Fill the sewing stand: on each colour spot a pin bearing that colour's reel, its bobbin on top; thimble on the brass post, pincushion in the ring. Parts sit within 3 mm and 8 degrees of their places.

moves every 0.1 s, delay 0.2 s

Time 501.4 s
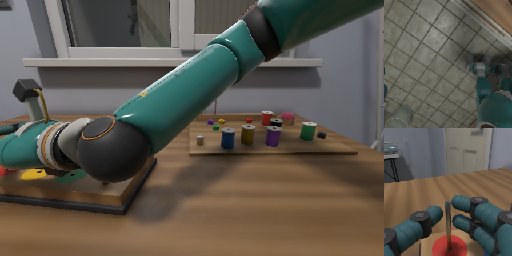C520 R419527309406511532533499595012t500484645i512514646m488513646e527486331 L378429229500600499583500555126t500575645i512426647m488426647e402406169 E466520

R502497500t500499500
R508486497
R515473495
R522464495
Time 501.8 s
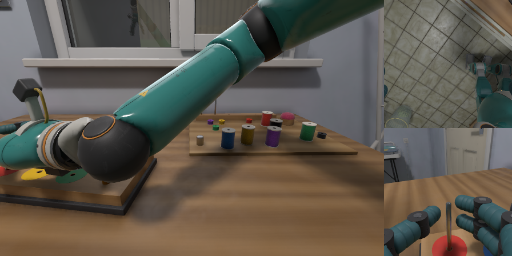C520 R420526309406511533533499595016t500483645i512516646m488516646e528485332 L378429229500600499583500555126t500575645i512426647m488426647e402406169 E466520

R526463498
R524473504500503500500
R522486510500506501500
R524497519500511501500e514498502
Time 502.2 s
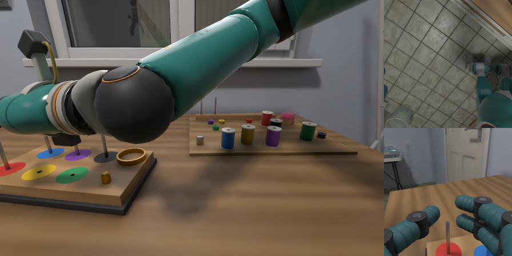C520 R430512308406511533533498594016t500483645i512516646m488516646e536475335 L378429229500600500583500555126t500575645i512426647m488426647e402406169 E466520

R529503526500515500500
R533505531500517500500
R535506534501518501500
R535507535501517501500
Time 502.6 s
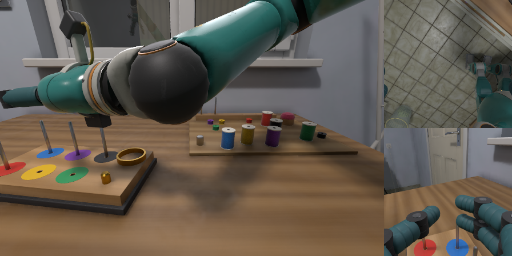C520 R442510317413511549549499587016t500483645i512516646m488516646e544475335 L378429229500600499583500555126t500575645i512426647m488426647e402406169 E466520

R535507535500517500500
R535506535500518500500e517501499
R535507535500518501500e515500499
R535507535501518501500
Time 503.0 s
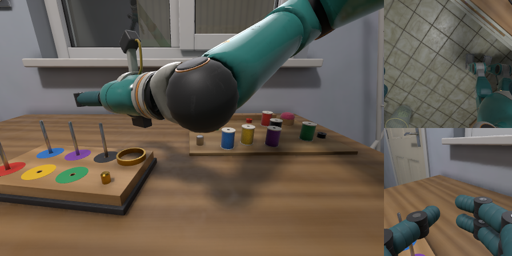C520 R457513333429510570570499572016t500483645i512516646m488516646e553477335 L378429229500600500583500555126t500575645i512426647m488426647e402406169 E466520

R535507535501517500500
R536507535500517500500
R535507535500518500500
R535506535500518500500
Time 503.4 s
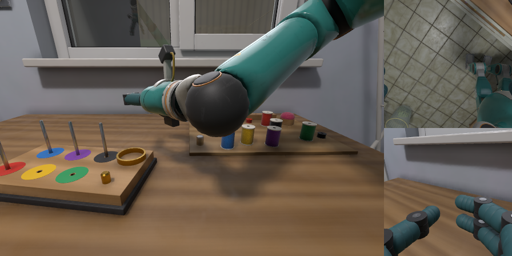C520 R473516348449509585586499551016t500483645i512516646m488516646e561477334 L378429229500600500583500555126t500575645i512426647m488426647e402406169 E466520

R535506536500518500500
R535507536500517501500
R535507536500517500500e508497498
R535506536500517500500e505498498
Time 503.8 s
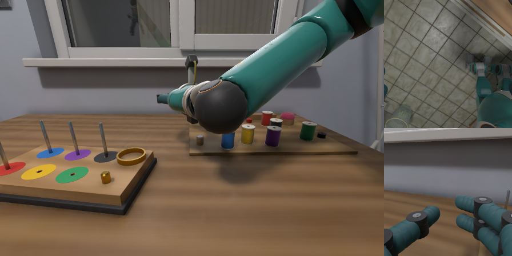C520 R489519364473509596596499527016t500483645i512516646m488516646e566477333 L378429229500600500583500555126t500575645i512426647m488426647e402406169 E466520

R534506535501517500500e504499499
R533507534500517500500
R530506531500515500500
R525504525500512500500
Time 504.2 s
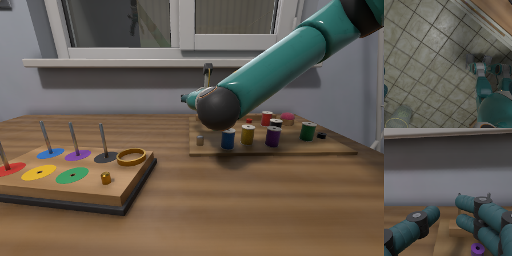C520 R505522380498508600600499502016t500483645i512516646m488516646e568477332 L378429229500600499583500555126t500575645i512426647m488426647e402406169 E466520

R519503519500509500500
R510502511500505501500
hold
hold
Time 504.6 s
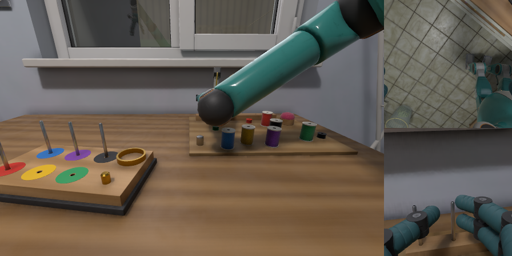C520 R516524390515508599599500485016t500483645i512516646m488516646e569477332 L378429229500600499583500555126t500575645i512426647m488426647e402406169 E466520

hold
hold
R500504506
R501508512500500499500
R502510513
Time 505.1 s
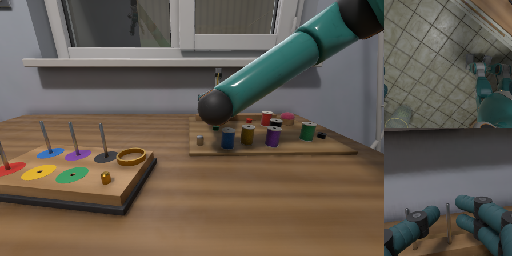C520 R516524390515508599599500485016t500483645i512516646m488516646e569477332 L378429229500600499583500555126t500575645i512426647m488426647e402406169 E466520

R502509512
R501506507
hold
hold
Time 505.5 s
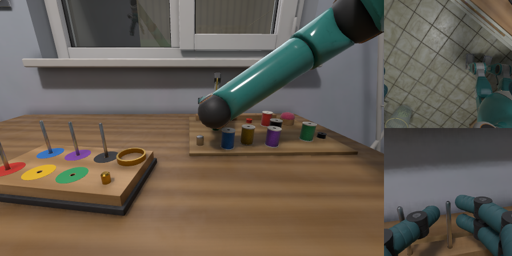C520 R517528396515507599599499485016t500483645i512516646m488516646e568479332 L378429229500600499583500555126t500575645i512426647m488426647e402406169 E466520

hold
R501500500501500500500t500504500i500496500m500495500
R501500501502500500500
Rt500504500i500496500
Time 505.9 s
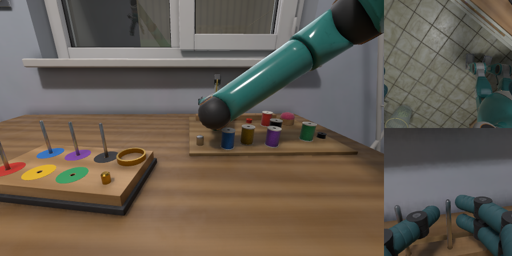C520 R517528396515507599599500485015t500483645i512515646m488515646e568479332 L378429229500600499583500555126t500575645i512426647m488426647e402406169 E466520

Rt500504500i500496500m500496500
Rt500503499i500498499m500498499
Rt500502500i500498500m500498500
Rt500503499i500498499m500497499
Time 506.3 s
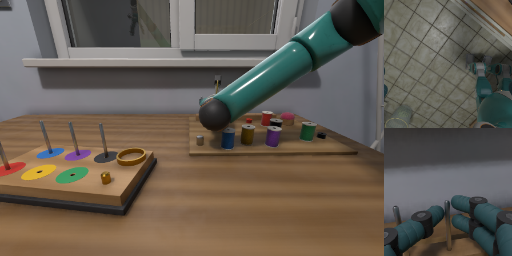C520 R517528396515506599599500485005t500488645i512511646m488510646e568480332 L378429229500600499583500555126t500575645i512426647m488426647e402406169 E466520

Rt500507497i500494498m500494498
Rt500511495i500491496m500491496
Rt500509496i500493497m500492497
hold
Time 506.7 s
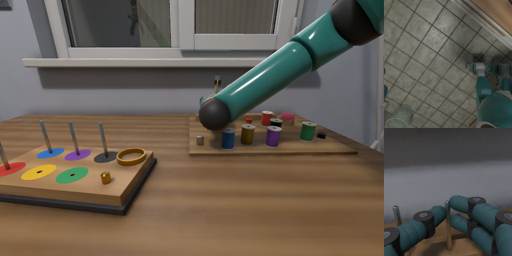C520 R517528396515506599599500485001t500490644i512509646m488509646e568480332 L378429229500600499583500555126t500575645i512426647m488426647e402406169 E466520

Ri500494498m500493497
Rt500507497
Rm500494497
Rm500494498
Rt500505498i500496498m500496498
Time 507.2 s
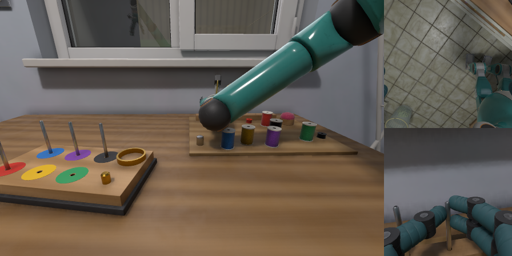C520 R517528396515506599599500485001t500491644i512509646m488508646e568480332 L378429229500600499583500555126t500575645i512426647m488426647e402406169 E466520

Rt500502499i500499499m500498499
Rt500499500i500501500m500501500
Rt500498500i500502500m500502500
Rt500497500i500503500m500503500
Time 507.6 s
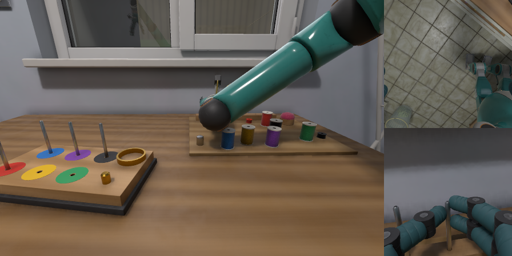C520 R517528396515506599599500485002t500490644i512509646m488509646e568480332 L378429229500600499583500555126t500575645i512426647m488426647e402406169 E466520

Rt500497500i500503500m500503500
Ri500503500m500504500
Rt500497500i500503500m500504500
Rt500497501i500503501
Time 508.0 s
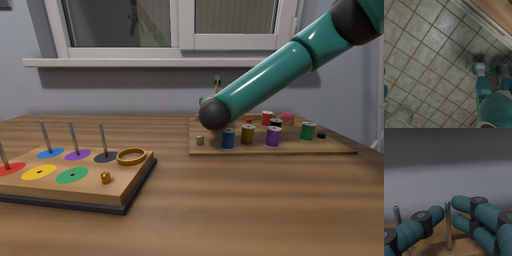C520 R517528396515506599599500485009t500487644i512512646m488512646e568480332 L378429229500600499583500555126t500575645i512426647m488426647e402406169 E466520

hold
Rm500501501
hold
hold
R500500499
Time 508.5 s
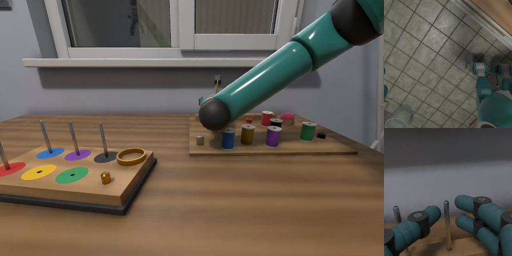C520 R517528396515506599599500485015t500484645i512515647m488516647e568480332 L378429229500600499583500555126t500575645i512426647m488426647e402406169 E466520

R499500498t500504500i500496500m500495500
Rt500505500i500495500m500494500
Rt500505500i500495500
Rt500502499i500498499m500497499
Rt500506498i500495498m500494498
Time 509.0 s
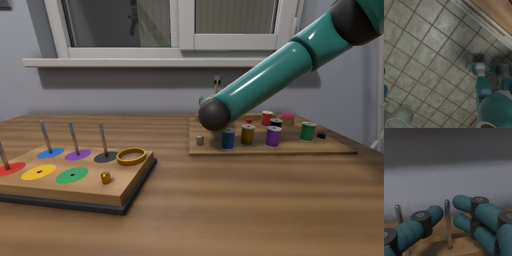C520 R516528395515506599599500485007t500488645i512511647m488511647e568480332 L378429229500600499583500555126t500575645i512426647m488426647e402406169 E466520

Rt500502499i500498499m500498499
Rt500504499i500497499m500496499
Rt500507497i500494498m500494498
Rt500508497m500493498
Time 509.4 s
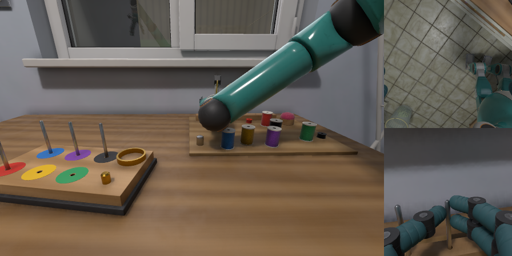C520 R516528395515506599599500485001t500490645i512509646m488509646e568480332 L378429229500600499583500555126t500575645i512426647m488426647e402406169 E466520

hold
Rm500494498
Rt500505498i500496499m500495498
Rt500504498m500496498
Ri500497499
Rt500503499m500497499
Rt500502499i500498499m500498499
Rt500501500i500499500m500499500
Rt500499500i500501500m500501500
Rt500498500i500502500m500502500
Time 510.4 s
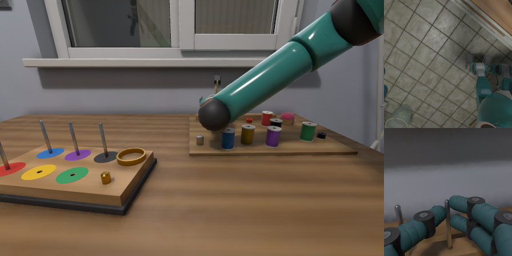C520 R516528395515506599599500485002t500490645i512509646m488509646e568480332 L378429229500600499583500555126t500575645i512426647m488426647e402406169 E466520

Rt500497500i500504500m500504500
Rt500496500i500505500m500505500
Rm500505500
Rt500497500i500503500
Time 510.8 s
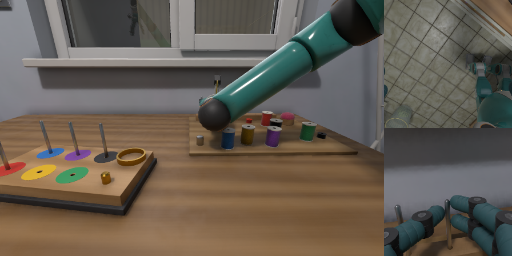C520 R516528395515506599599500485008t500487645i512512646m488512647e568480332 L378429229500600499583500555126t500575645i512426647m488426647e402406169 E466520

hold
hold
hold
hold
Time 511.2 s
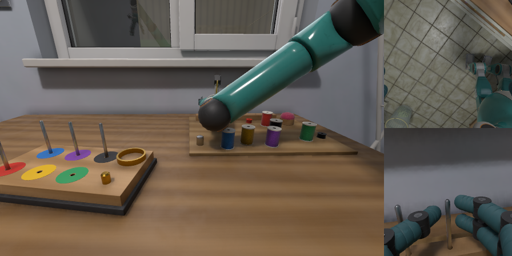C520 R516528395515506599599500485015t500484645i512515646m488515647e568480332 L378429229500600499583500555126t500575645i512426647m488426647e402406169 E466520

R501500501
R501500502t500503500i500497500m500496500
Rt500504500i500496500m500495500
Rt500504500m500495500
Rt500502500i500499500m500499500
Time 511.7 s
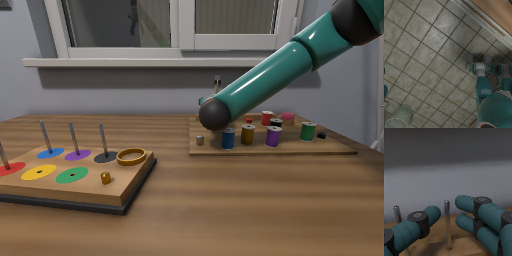C520 R517528396515506599599500485013t500485645i512514646m488514647e568480332 L378429229500600499583500555126t500575645i512426647m488426647e402406169 E466520

Rt500503499i500498499m500497499
Rt500502500i500497500m500498500
Rt500503499i500498499m500496499
Rt500508497i500494498m500493497
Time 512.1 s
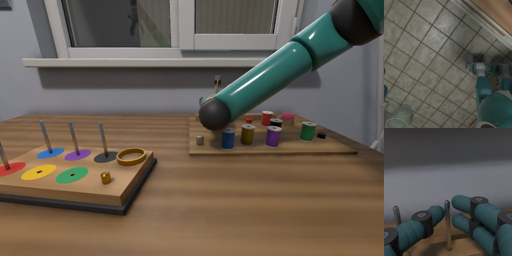C520 R517528396515506599599500485006t500488645i512511646m488510646e568480332 L378429229500600499583500555126t500575645i512426647m488426647e402406169 E466520

Rt500511495i500492497m500491496
Rm500492497
Rt500509496
Rt500508497i500494498
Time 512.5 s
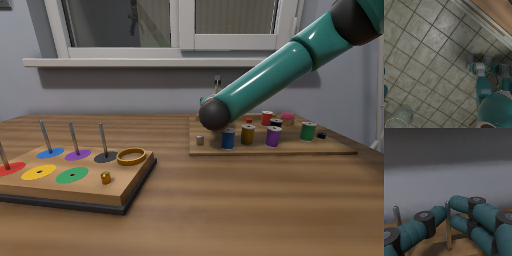C520 R517528396515506599599500485001t500491644i512509645m488509646e568480332 L378429229500600499583500555126t500575645i512426647m488426647e402406169 E466520

Rt500507497m500493497
Ri500495498
Rt500506497m500494497
R500499500t500507497
R500493500t500510495i500492497m500491496
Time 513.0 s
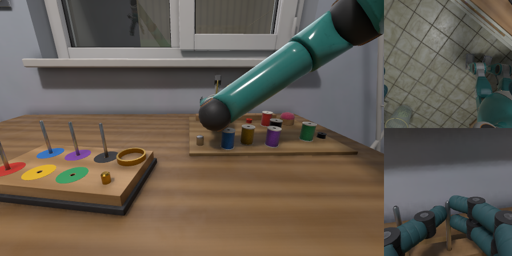C520 R517528396515506599599500485001t500491644i512509646m488508646e568480332 L378429229500600499583500555126t500575645i512426647m488426647e402406169 E466520

R499486500t500511495
R498480499
R495477497
R482475490
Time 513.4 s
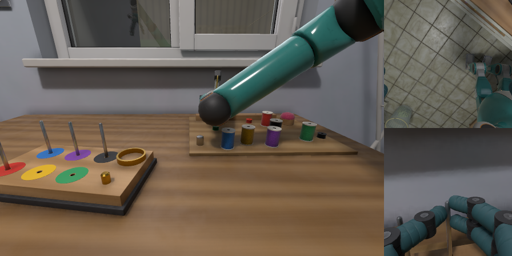C520 R516523396515506599599500485001t500491644i512509646m488508646e569477332 L378429229500600499583500555126t500575645i512426647m488426647e402406169 E466520

R471476484
R470482483
R475491485500499500500
R478496486500493500500
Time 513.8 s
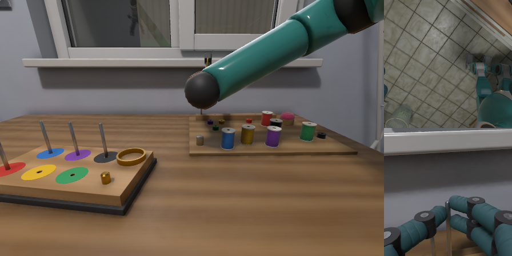C520 R506513390515506599599500485001t500491644i512509646m488508646e564474333 L378429229500600499583500555126t500575645i512426647m488426647e402406169 E466520

R479497486500487500500e501494500
R476497484500483500500e504492500
R472498480500482500500e502495500
R466500475500482500500
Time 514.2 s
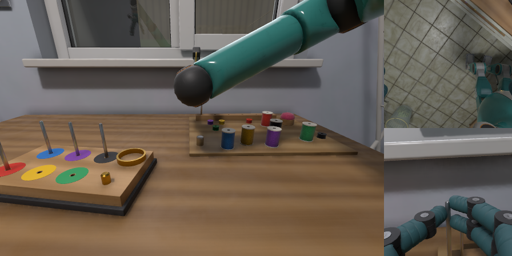C520 R496511383498506600600500502001t500491644i512509646m488508646e563473334 L378429229500600499583500555126t500575645i512426647m488426647e402406169 E466520

R461499470500482501500
R461501466500483500500
R462501464500484500500
R464501463500484500500
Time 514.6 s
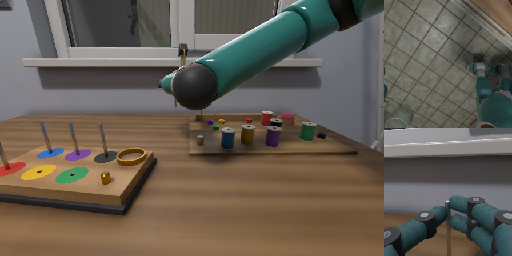C520 R479511371472506596596500528000t500491644i512509646m488508646e560474334 L378429229500600499583500555126t500575645i512426647m488426647e402406169 E466520

R465501461500484500500
R468501459500484500500e483504501
R471501457500484500500e483503501
R473501455500484500500e483505500
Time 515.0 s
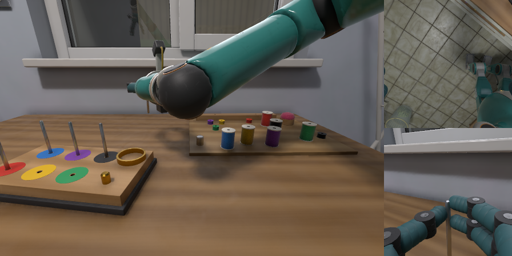C520 R464512354451506587587500549000t500491644i512509646m488508646e553476335 L378429229500600499583500555126t500575645i512426647m488426647e402406169 E466520

R475501454500484501500e484506500
R478502455500483500500i500491496
R482502459500482500500
R485502465500482500500
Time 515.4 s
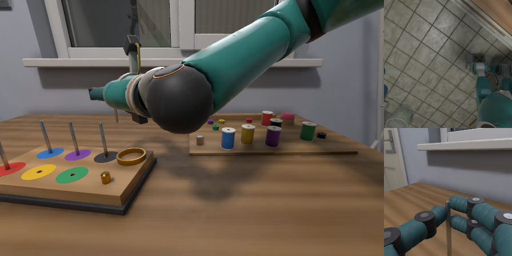C520 R452512334431506572572500569000t500491644i512509646m488508646e545479335 L378429229500600499583500555126t500575645i512426647m488426647e402406169 E466520

R488502471500483500500
R491502477500486500500
R492503480500489500500
R487507472500493500500
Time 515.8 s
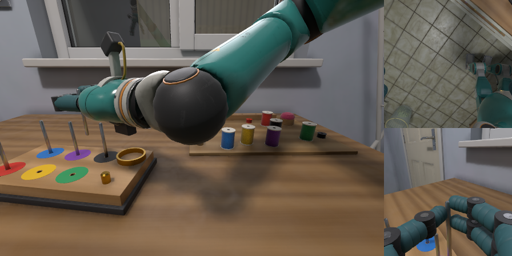C520 R446513320416506554554500584000t500491644i512509646m488508646e545478335 L378429229500600499583500555126t500575645i512426647m488426647e402406169 E466520

R483511463
R483515469
R486515482
R493510492e486509495
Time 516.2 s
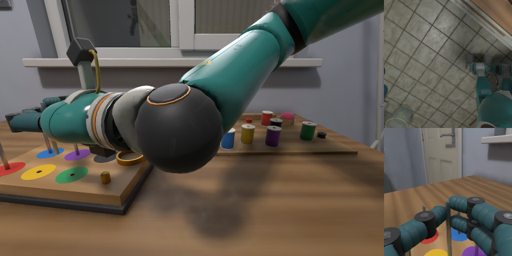C520 R439518307413506548548500588000t500491644i512509646m488508646e535487333 L378429229500600499583500555126t500575645i512426647m488426647e402406169 E466520

hold
R500500500
hold
R499501501
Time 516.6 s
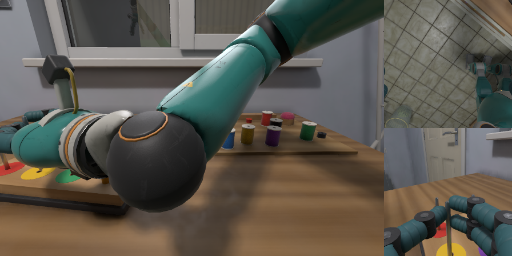C520 R438520305413506548548500588000t500491644i512509646m488508646e531489332 L378429229500600499583500555126t500575645i512426647m488426647e402406169 E466520

R495503504
R491505507
R492505506
R495505503
R497504501
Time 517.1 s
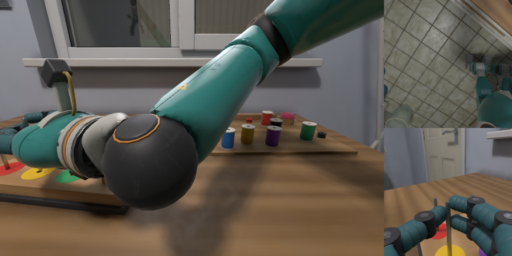C520 R435522307413506548548499587000t500491644i512509646m488508646e530489331 L378429229500600499583500555126t500575645i512426647m488426647e402406169 E466520

R497504501
R498504501
R500504500
hold
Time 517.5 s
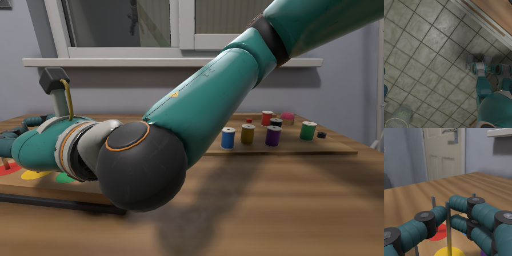C520 R434523308413506548548500588000t500491644i512509646m488508646e530490331 L378429229500600499583500555126t500575645i512426647m488426647e402406169 E466520

hold
hold
R500505499
R500510499501500500500t500508497i500493497m500493498
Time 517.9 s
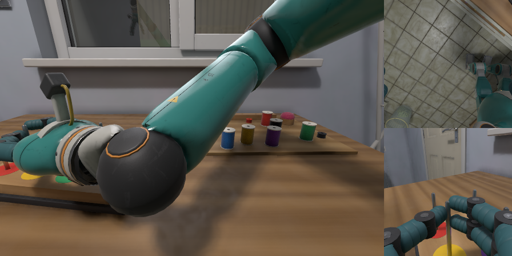C520 R434524307413506548548500588000t500491644i512509646m488508646e530490331 L378429229500600499583500555126t500575645i512426647m488426647e402406169 E466520

R501509499t500503499i500498499m500498499
Rt500499500i500501500m500501500
R500501500t500498500i500502500m500502500
Rt500497500i500503500m500503500
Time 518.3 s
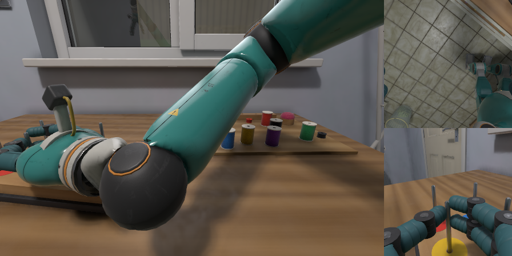C520 R434527307413506548548499588003t500490645i512510646m488509646e530492330 L378429229500600499583500555126t500575645i512426647m488426647e402406169 E466520

Rt500497500i500504500m500503500
Ri500503500m500504500
Rt500497500i500503500
R501498500t500497500m500503500
R508487500t500497501i500502501
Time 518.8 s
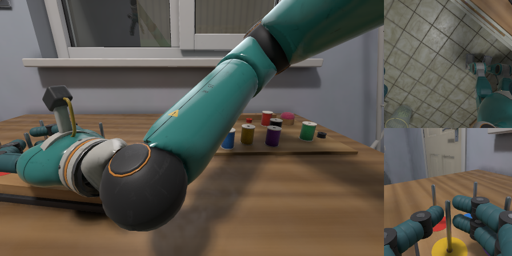C520 R434527307413506548548499588010t500486645i512514646m488513646e530493330 L378429229500600499583500555126t500575645i512426647m488426647e402406169 E466520

R516475501
R524471510
R527472519
R524480522500501500500
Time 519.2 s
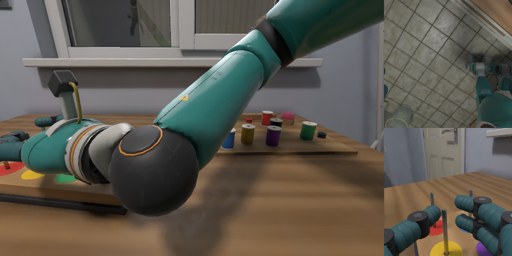C520 R439520307413506548548499588015t500483645i512516647m488515646e536486333 L378429229500600499583500555126t500575645i512426647m488426647e402406169 E466520

R517489520500502500500e523481504
R513496519500507500500e510492501
R511498519501512500500e500502499
R512499521501516500500e496507499
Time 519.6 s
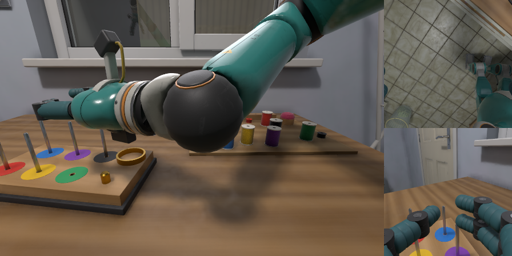C520 R448513317414506551551499586016t500483646i512516647m488516646e547478335 L378429229500600499583500555126t500575645i512426647m488426647e402406169 E466520

R515501526500518500500e497507499
R518503533500518501500
R520504538501517501500
R523506542501517500500
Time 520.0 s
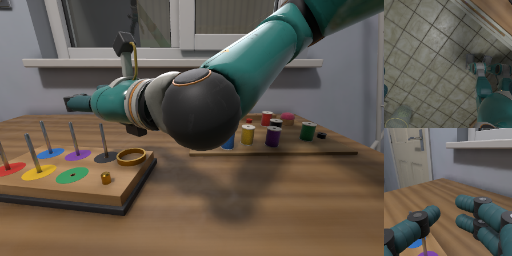C520 R455513327428506569569499572016t500483646i512516647m488516646e547481335 L378429229500600499583500555126t500575645i512426647m488426647e402406169 E466520

R524507543500516500500
R526508542500516501500
R527507541501516501500
R528507540501516500500
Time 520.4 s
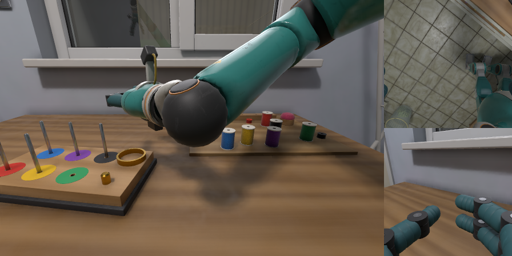C520 R465516346447505585585499553016t500483646i512516647m488516646e553481334 L378429229500600499583500555126t500575645i512426647m488426647e402406169 E466520

R530508539500515500500e510498499
R531508538500516500500e509497500
R532507537500516500500
R533507536500516501500
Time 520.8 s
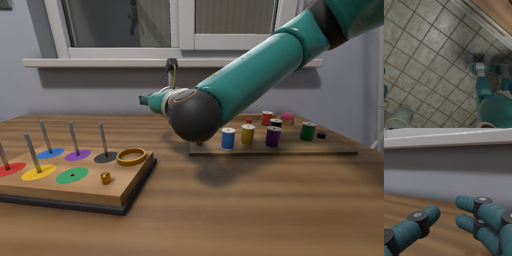C520 R479519364469504595595499532016t500483646i512516647m488516646e558481334 L378429229500600499583500555126t500575645i512426647m488426647e402406169 E466520

R533508536500515501500
R532507533500515500500
R530506530500514500500
R524505524501511500500
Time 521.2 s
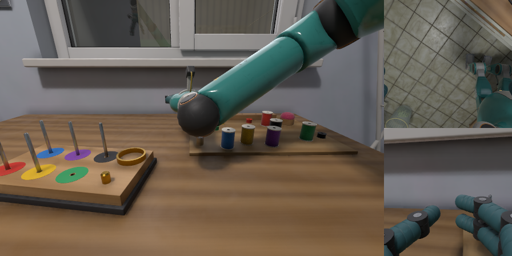C520 R493522380492503600600500509016t500483646i512516647m488516646e562481333 L378429229500600500583500555126t500575645i512426647m488426647e402406169 E466520

R518504518501508500500
R510502510500504500500
hold
hold
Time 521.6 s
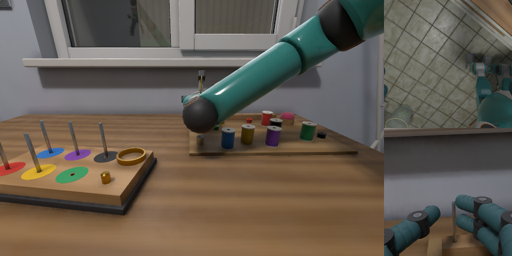C520 R503524389507502600600500493016t500483646i512516647m488516646e563482333 L378429229500600499583500555126t500575645i512426647m488426647e402406169 E466520

hold
hold
R500505506
R501509513
R501510514
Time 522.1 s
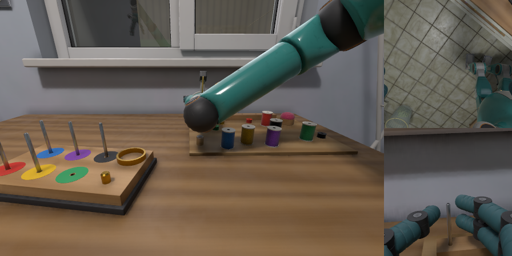C520 R504524390507503600600500493016t500483646i512516647m488516646e563482333 L378429229500600499583500555126t500575645i512426647m488426647e402406169 E466520

R501508512
R501505507
hold
hold
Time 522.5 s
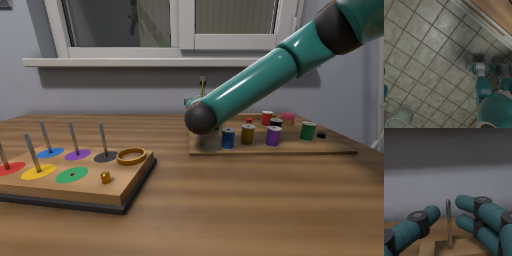C520 R504528395507502600600500493016t500483646i512516647m488516646e562484333 L378429229500600499583500555126t500575645i512426647m488426647e402406169 E466520

hold
R500499501t500505500i500495500m500496501
hold
R500500501t500505500i500494500m500495500
Rt500503499i500498499m500498499
